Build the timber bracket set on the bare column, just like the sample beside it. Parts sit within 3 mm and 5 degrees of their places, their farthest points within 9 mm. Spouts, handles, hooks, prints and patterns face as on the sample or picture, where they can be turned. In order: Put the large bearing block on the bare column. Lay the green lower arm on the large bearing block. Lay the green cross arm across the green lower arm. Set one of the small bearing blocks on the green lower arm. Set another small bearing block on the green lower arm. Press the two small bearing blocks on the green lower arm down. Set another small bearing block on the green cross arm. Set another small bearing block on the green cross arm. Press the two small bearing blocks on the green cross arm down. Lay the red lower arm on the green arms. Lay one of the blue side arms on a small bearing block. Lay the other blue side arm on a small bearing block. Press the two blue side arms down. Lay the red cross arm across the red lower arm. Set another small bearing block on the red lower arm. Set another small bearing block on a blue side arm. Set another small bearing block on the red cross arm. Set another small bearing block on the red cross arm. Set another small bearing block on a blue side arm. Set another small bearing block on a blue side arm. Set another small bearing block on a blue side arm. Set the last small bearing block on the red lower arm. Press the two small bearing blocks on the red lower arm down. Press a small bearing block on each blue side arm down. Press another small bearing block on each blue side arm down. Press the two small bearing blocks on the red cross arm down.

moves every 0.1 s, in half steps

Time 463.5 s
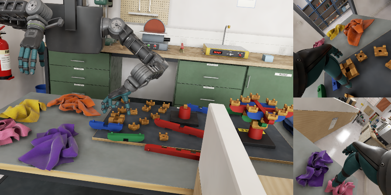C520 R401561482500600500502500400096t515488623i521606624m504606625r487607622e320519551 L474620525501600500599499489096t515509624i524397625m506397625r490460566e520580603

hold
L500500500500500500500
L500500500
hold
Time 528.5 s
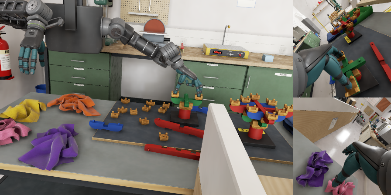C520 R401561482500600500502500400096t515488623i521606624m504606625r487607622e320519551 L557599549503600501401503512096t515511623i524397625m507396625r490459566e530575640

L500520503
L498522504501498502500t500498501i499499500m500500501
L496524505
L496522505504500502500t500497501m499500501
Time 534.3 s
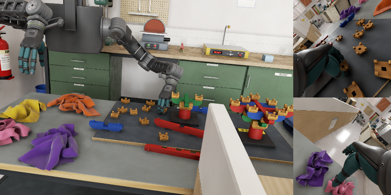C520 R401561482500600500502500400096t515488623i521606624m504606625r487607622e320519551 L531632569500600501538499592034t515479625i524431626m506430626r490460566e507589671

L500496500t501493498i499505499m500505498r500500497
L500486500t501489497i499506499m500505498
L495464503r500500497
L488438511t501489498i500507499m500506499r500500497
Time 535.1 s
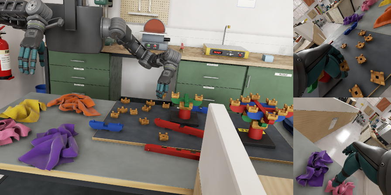C520 R401561482500600500502500400096t515488623i521606624m504606625r487607622e320519551 L528612572500600500535500594032t515479624i524433626m507432625r490460560e508586674

L567422484501470502500r500499497
L588440472501470502500
L599458467501476502500
L602470464r500499499e553466453
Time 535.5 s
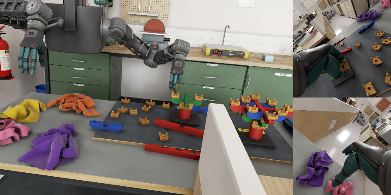C520 R401561482500600500502500400096t515488623i521606624m504606625r487607622e320519551 L541598568499600501516499599031t515479624i524433626m507432625r490459557e516582666

L591486470
L570504478
L541514486
L518516495
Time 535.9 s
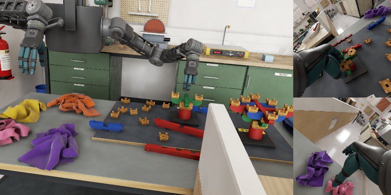C520 R401561482500600500502500400096t515488623i521606624m504606625r487607622e320519551 L558596562499600501513499599031t515479624i524433626m507432625r490458556e523577659

L506512498
hold
hold
hold
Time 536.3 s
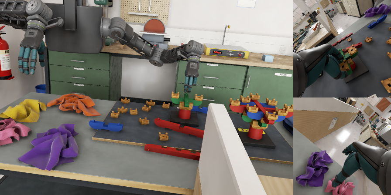C520 R401561482500600500502500400096t515488623i521606624m504606625r487607622e320519551 L559598562499600501513499599031t515479624i524433626m507432625r490458556e523577659

L499506498497496500500
L499512498496492498500
L497516500496494498500
L498512501
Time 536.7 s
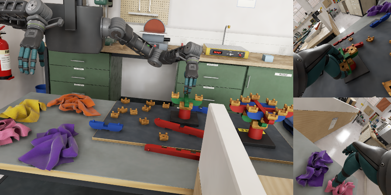C520 R401561482500600500502500400096t515488623i521606624m504606625r487607622e320519551 L559600562500600499509501600031t515479624i524433626m507432625r490458556e522579660

L500510500500500500500
L500508500
L500506500
hold
hold
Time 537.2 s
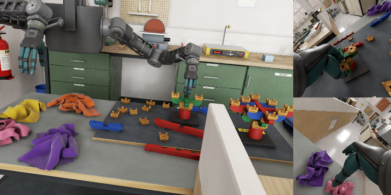C520 R401561482500600500502500400096t515488623i521606624m504606625r487607622e320519551 L559601562500600499509501600031t515479624i524433626m507432625r490458556e521580660

L500502500t501494499i499503499m500503499
L500500500t499500500i500501500m500501500
Lt500502500i500498500m500498500
L500498500t500504500i500496500m500495500
L500490500t500510500i500486500m500487500r500501502
L498474501t500518500i500479500m500480500r500501505
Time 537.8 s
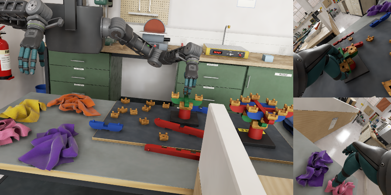C520 R401561482500600500502500400096t515488623i521606624m504606625r487607622e320519551 L559600562500600499509501600048t515486624i524423626m507423626r490458557e521579660

L493450507500502500500t500512500i500483500m500484500r500502507
L484434519500504500500
L464452543500506500500m500498500r500501505
L444488566502506499500r500500503e461520552
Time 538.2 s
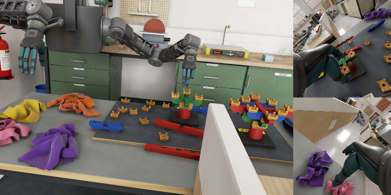C520 R401561482500600500502500400096t515488623i521606624m504606625r487607622e320519551 L556590566501600498511501599070t515496624i524410626m507410626r490460564e521579661

L433530579503506500500
L434554576503508500500
L445574564501508502500i499500500r500500501
L454586552500508500500
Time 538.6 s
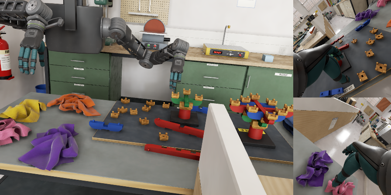C520 R401561482500600500502500400096t515488623i521606624m504606625r487607622e320519551 L542601582501600500517500599070t515496624i524410626m507411626r490460566e507586675

L465598537501506502500
L475602527503506500500
L486588515503506500500
L493566507500504500500
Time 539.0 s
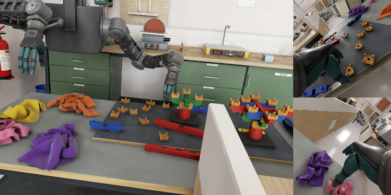C520 R401561482500600500502500400096t515488623i521606624m504606625r487607622e320519551 L537618587500600501521499598070t515496624i523410626m507411626r490460566e495590681

L498540501
L500522500
L502508499
hold
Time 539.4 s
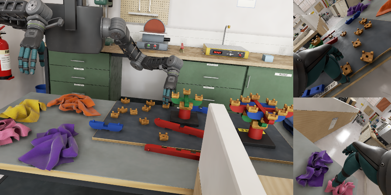C520 R401561482500600500502500400096t515488623i521606624m504606625r487607622e320519551 L537624587500600500521500598070t515496624i523410626m507411626r490460566e493591681

hold
L500500500
hold
Le495510493
Le480532475
Le467550457
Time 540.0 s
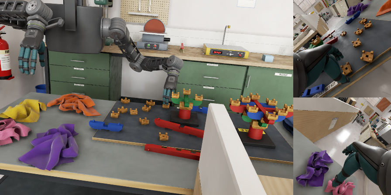C520 R401561482500600500502500400096t515488623i521606624m504606625r487607622e320520551 L537624587500600500521500598070t515496624i523410626m507411626r490460566e492594679

Le461556444
Le461554442
Le463548438
Le464544435
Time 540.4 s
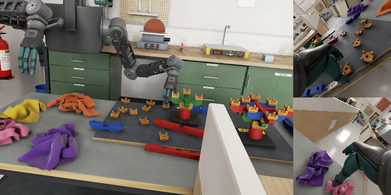C520 R401561482500600500502500400096t515488623i521606624m504606625r487607622e320520551 L537624587500600500521500598070t515496624i523410626m507411626r490460566e484605668

Le466540431
Le472532439
hold
hold
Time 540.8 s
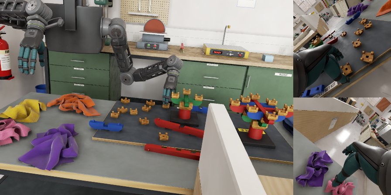C520 R401561482500600500502500400096t515488623i521606624m504606625r487607622e320520551 L537624587500600500521500598070t515496624i523410626m507411626r490460566e478611656

hold
L501520502502500499500t500491500i500507500m500508500e500494514
L502538499t500488500i500510500m500512500e501490529
L500540500t500488500i500510500m500512500e503488532
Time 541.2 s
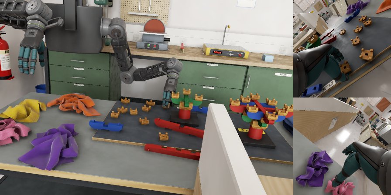C520 R401561482500600500502500400096t515488623i521606624m504606625r487607622e320519551 L537629587500600501521499598053t515487624i523418626m507419626r490460566e478610659

L501526502t500489500i500511500m500513500e506488525
L500512500t500490500i500512500m500512500e508488521
L502506499t500491500i500512500m500506500e510490517
L500502500t500498500i500507500m500505500
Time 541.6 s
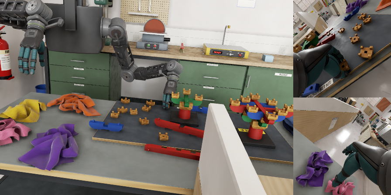C520 R401561482500600500502500400096t515488623i521606624m504606625r487607622e320520551 L537631587501600501521499598033t515478625i523430626m507430626r490460566e480608664

L500500500i500501499m499503499
L498490501t501494498i500502498m499505498r500500498e507492507
L500474500t501488497i500503498m499505497r500500497e520484518
L502444499i500504499m500505498e535476522
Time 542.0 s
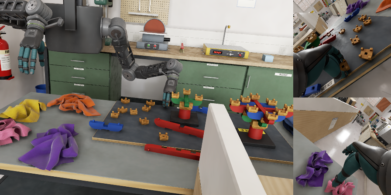C520 R401561482500600500502500400096t515488623i521606624m504606625r487607622e320519551 L537628587501600501521499598032t516478624i524430625m506432625r490460564e481606666

L504418495500498500500t500489498i499505499m500506498r500500497
L504398488r500500497
L507392478501496502500
L511392463r500500497
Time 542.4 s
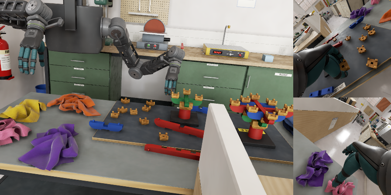C520 R401561482500600500502500400096t515488623i521606624m504606625r487607622e320519551 L538608584500600501519499598032t515478624i523431625m506432625r490460561e492602665

L519398450500496500500e589464464
L525412431500496500500r500499497e598448465
L527428417500496500500e594444453
L531450402500496500500
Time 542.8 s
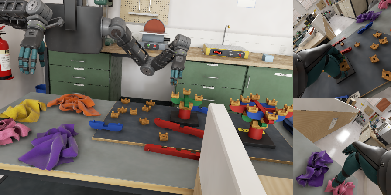C520 R401561482500600500502500400096t515488623i521606624m504606625r487607622e320519551 L543591570500600502517498599032t515478624i523431625m506432625r490459558e510593657

L534468393r500499498
L538484390500496500500
L538496390
L536514391497496500500r500498499
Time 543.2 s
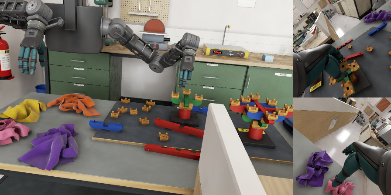C520 R401561482500600500502500400096t515488623i521606624m504606625r487607622e320519551 L551588548500600503515497599032t515478624i523431625m506432625r490458556e524583643

L532528396497496500500
L525542424
L515548452499498498500
L505542479
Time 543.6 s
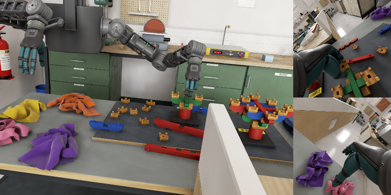C520 R401561482500600500502500400096t515488623i521606624m504606625r487607622e320519551 L555596534500600502512498599032t515478624i523431625m506432625r490456555e528578634

L500526493
L502510499
hold
hold
hold
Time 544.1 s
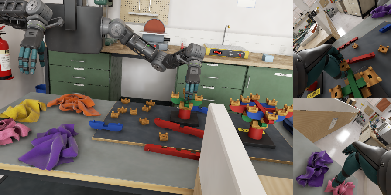C520 R401561482500600500502500400096t515488623i521606624m504606625r487607622e320519551 L556598534501600502512498599032t515478624i523431625m506432625r490456555e527579634

L500506500498504501500
L502510499497508502500
L502514499
L500512500
